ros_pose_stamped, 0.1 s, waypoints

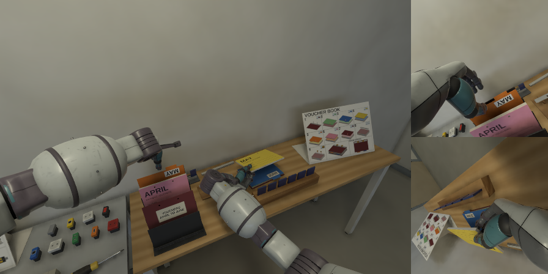R 765 -412 123, 37 -92 11, -19 -19 -96, 3, tips 22 44 154, 34 68 154, 9 67 154. L 856 -1 314, 21 -1 -98, -97 10 -21, 40, tips 21 -28 153, 33 -88 154, 9 -88 154. Base. Camera 187 51 822, 77 -32 -55, -45 -89 -10
right_pose: {position: {x: 0.7649, y: -0.4118, z: 0.1231}, orientation: {x: -0.209, y: 0.635, z: -0.742, w: 0.048}}
right_gripper: {position: 0.0035}
right_thumb: {thumb_x: 0.0218, thumb_y: 0.0438, thumb_z: 0.1537}
right_index: {index_x: 0.0339, index_y: 0.0679, index_z: 0.1539}
right_middle: {middle_x: 0.0088, middle_y: 0.0674, middle_z: 0.1540}
left_pose: {position: {x: 0.8557, y: -0.0006, z: 0.3137}, orientation: {x: -0.667, y: 0.737, z: -0.075, w: 0.076}}
left_gripper: {position: 0.0396}
left_thumb: {thumb_x: 0.0214, thumb_y: -0.0280, thumb_z: 0.1531}
left_index: {index_x: 0.0335, index_y: -0.0883, index_z: 0.1543}
left_middle: {middle_x: 0.0088, middle_y: -0.0876, middle_z: 0.1540}
base: {forward: 0.0000, left: 0.0000, turn_left: 0.000}

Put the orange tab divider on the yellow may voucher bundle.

right_pose: {position: {x: 0.7702, y: -0.4280, z: 0.0891}, orientation: {x: -0.199, y: 0.624, z: -0.755, w: 0.040}}
right_gripper: {position: 0.0000}
right_thumb: {thumb_x: 0.0248, thumb_y: 0.0749, thumb_z: 0.1405}
right_index: {index_x: 0.0310, index_y: 0.0553, index_z: 0.1488}
right_middle: {middle_x: 0.0076, middle_y: 0.0543, middle_z: 0.1479}
left_pose: {position: {x: 0.8548, y: 0.0009, z: 0.3142}, orientation: {x: -0.669, y: 0.736, z: -0.076, w: 0.071}}
left_gripper: {position: 0.0402}
left_thumb: {thumb_x: 0.0215, thumb_y: -0.0274, thumb_z: 0.1532}
left_index: {index_x: 0.0336, index_y: -0.0890, index_z: 0.1542}
base: {forward: 0.0002, left: -0.0002, turn_left: -0.001}
